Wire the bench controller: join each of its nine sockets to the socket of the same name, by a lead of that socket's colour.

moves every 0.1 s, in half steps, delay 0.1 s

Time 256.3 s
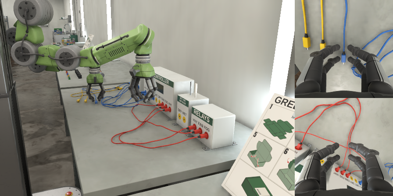C516 R496575505500600500411500546022t518481647i518519646m482519647r482481646e421533509 L425606605499600500597501523016t518515647i518483647m482484647r482518646e349554603

Lt500495500i500506500m500506500r500495500
Lt500495500i500506500m500506500r500495500
Lt500495500i500506500m500501500r500500499
Lt500494500i500506500m500501499r500500499
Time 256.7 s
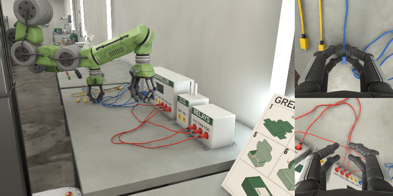C516 R495575505500600500411500546022t518481647i518519646m482519647r482481646e421533509 L425608605500600500597500523003t518509647i518490647m482488648r482515647e349555603

Lt500494500i500506500
Lt500493499i500507499
Lt500496498i500505498m500503499
Lt500488494i500516492m500514494r500488496
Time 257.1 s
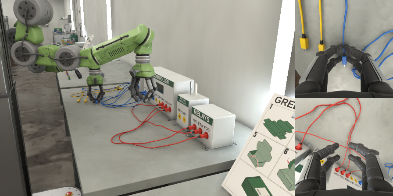C516 R495575505500600500411500546022t518481647i518519646m482519647r482481646e421533509 L425607605500600500597500523000t518507649i518492649m482488647r482516646e349555603

Lt500481490i500527485m500524488r500477490
L498498501t500476486i500534479m500530483r500470485
L499492498
L500468493
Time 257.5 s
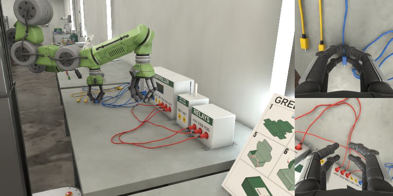C516 R496575505500600500411500546022t518481647i518519646m482519647r482481646e421533509 L425607605500600500597500523000t518506648i518492648m482491646r482514646e349555603

L501446482500496500500
L504438458500480500500
L506446434500464500500
L510472416500452500500
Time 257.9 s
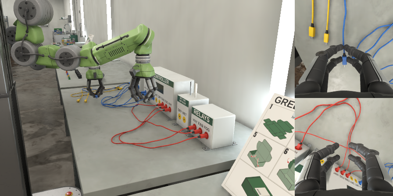C516 R495575505500600500411500546022t518481647i518519646m482519647r482481646e421533509 L426597598500600501595500532000t518506648i518492648m482491646r482514646e350550603

L516496407500448500500
L528506410497446500500
L544504421497446500500
L564498441499444498500
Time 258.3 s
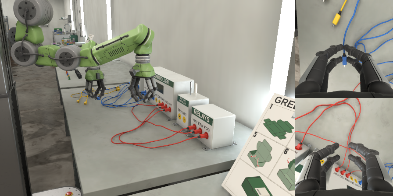C516 R495575505500600500411500546022t518481647i518519646m482519647r482481646e421533509 L431596580500600501576500565000t518506648i518492648m482491646r482514646e357546602

L578490465499446498500
L586486489499446498500
L589486507499446498500
L588488522499446498500
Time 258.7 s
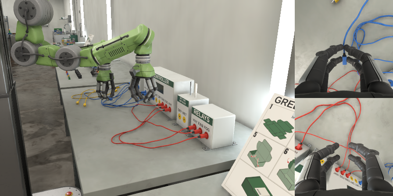C516 R496575505500600500411500546022t518481647i518519646m482519647r482481646e421533509 L448594573499600501545500589000t518506648i518492648m482491646r482514646e373542597

L585492535499446498500
L579496544499444496500
L576498551500446497500
L576502553500446497500
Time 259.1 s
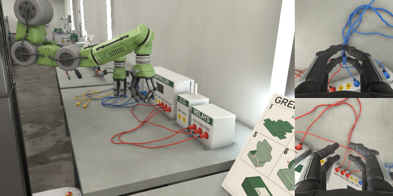C516 R496575505500600500411500546022t518481647i518519646m482519647r482481646e421533509 L466593580499600500506500600000t518506648i518492648m482491646r482514646e389538595

L578506552500446497500
Re503498500 L577514548500452497500e571488513
L575518542500462497500
L559518534500478497500i500529482
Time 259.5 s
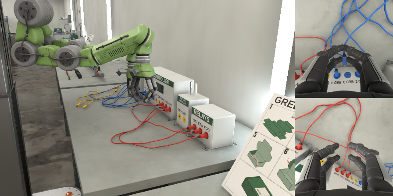C516 R496575505500600500411500546022t518481647i518519646m482519647r482481646e421533509 L482595589499600500471499596000t518504647i518496647m482491646r482514646e404533597

L542512524
L521510515
hold
Li500530481
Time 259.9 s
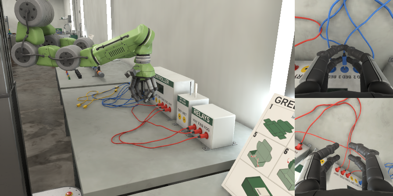C516 R496575505500600500411500546022t518481647i518519646m482519647r482481646e421533509 L491598593499600500464499593000t518504647i518495647m482491646r482514646e413531599

L498498501
hold
hold
hold
hold
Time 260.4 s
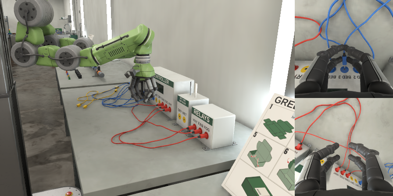C516 R496575505500600500411500546022t518481647i518519646m482519647r482481646e421533509 L491598593500600500465500594000t518504647i518495647m482491646r482514646e413531599

L497496502
hold
hold
L497498502
hold
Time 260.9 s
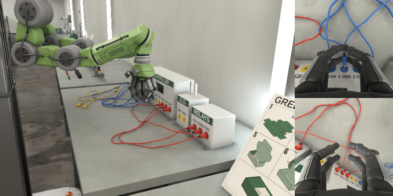C516 R496575505500600500411500546022t518481647i518519646m482519647r482481646e421533509 L491598593500600500465500594000t518504647i518495647m482491646r482514646e413531599

hold
L501504504500504500500
L505508506499508498500
L508504507
L506500505
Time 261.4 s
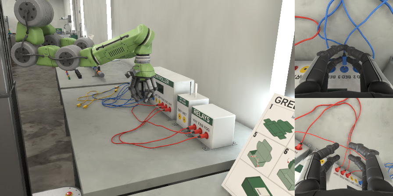C516 R496575505500600500411500546022t518481647i518519646m482519647r482481646e421533509 L491599594500600500467500595000t518504647i518495647m482491646r482514646e414531599

L506498505
L505496504
L504492505
L504490505
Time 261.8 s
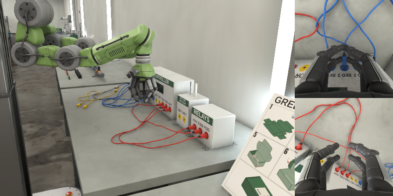C516 R496575505500600500411500546022t518481647i518519646m482519647r482481646e421533509 L493599595500600500468500595000t518504647i518495647m482491646r482514646e416530599

L501492504502500499500
hold
Lr500472485
hold
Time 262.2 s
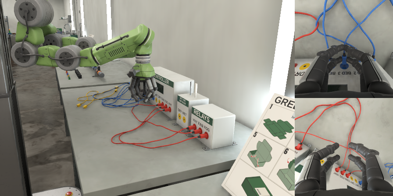C516 R496575505500600500411500546022t518481647i518519646m482519647r482481646e421533509 L494598595500600500468500595000t518504647i518495647m482490646r482513646e416530599

Lt500475485i500535476m500534479r500467481
L500498503t500465474i500546459m500546463r500455466
L502498503t500464472i500548455m500548459r500453462
L505498504
L509496506m500548459
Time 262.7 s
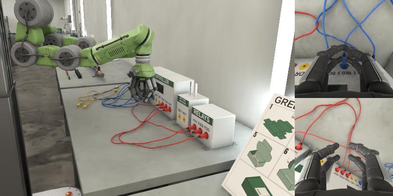C516 R495575505500600500411500546022t518481647i518519646m482519647r482481646e421533509 L494598595500600500468500595000t518504646i518495647m482491646r482513646e417530599

L513496508
L517496510
L516494508
L509496506
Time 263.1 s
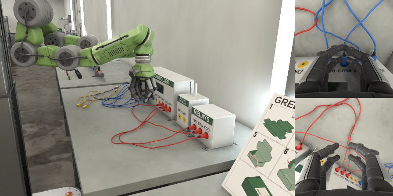C516 R495575505500600500411500546022t518481647i518519646m482519647r482481646e421533509 L496599596500600500468499595000t518504646i518495647m482491646r482512645e420528600

L501496502
L493496500
L493496500r500453463
Lt501464472
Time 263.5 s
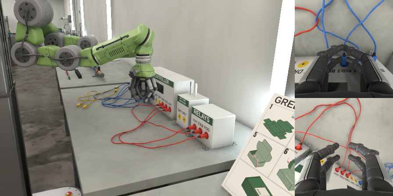C516 R496575505500600500411500546022t518481647i518519646m482519647r482481646e421533509 L496599596500600500468500595000t518504646i518495647m482491646r482512645e419528600

hold
hold
R492498479 L496496501i500548456m500548460r500454464
R491498454500502500500 Lt500475482i500537471m500537473r500464476
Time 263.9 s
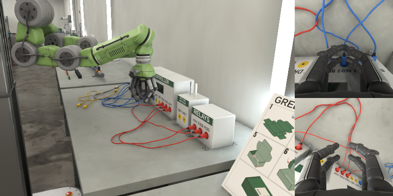C516 R496575504500600500411500546022t518481647i518519646m482519647r482481646e421533509 L496598596500600501468500595000t519504646i518495647m482491646r482512645e418529600

R490498438500508500500 L498496501t500499496i500508492m500511493r500488494
R489498434500510500500 Lt500517500i500485499m500489500r500508501
R489500441 L496492501t500520501i500481501m500486500r500511501
R493500456500504500500 L492486499m500485501r500512501
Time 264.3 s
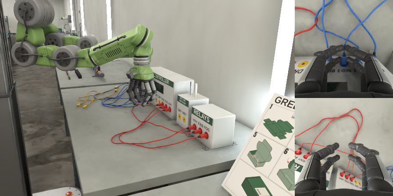C516 R494575491500600500413500550022t518481647i518519646m482519647r482481646e421533505 L496598596501600501468500595008t518513645i518490645m482486646r482516646e419528600

R496500478 L475476493t500506501m500492501r500507501
L455464489500504500500i500497500m500498500r500502500
L422462488500518500500t500499500m500501500r500499500
L393470489498538501500
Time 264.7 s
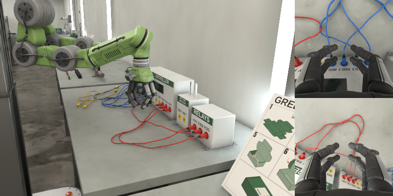C516 R494576487500600501414499551022t518481647i518519646m482519647r482481646e421533503 L490592594501600501470500596031t518524647i518477647m482475646r482524647e413529599

L378484495500562503500
R496496501 L376496499500580503500
L380504501501588504500
L382508502502590503500
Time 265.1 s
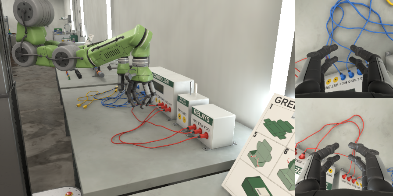C516 R493575487500600501414500551022t518481647i518519646m482519647r482481646e421533503 L465589593502600500517500598031t518523647i518477646m482476646r482523647e391536600

L384508500501590502500
L384508500500592503500
L384506500501592504500
L386508496501590504500
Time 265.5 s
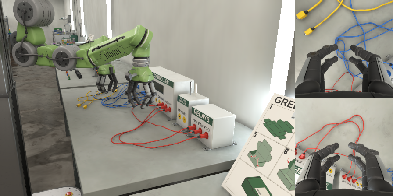C516 R494575487500600501414499551022t518481647i518519646m482519647r482481646e421533503 L442590593502600500574499567031t518523647i518477646m482476646r482523647e368542602

L389510494500590503500
L391514493500590503500
L400522491501584502500
L411528490501574502500
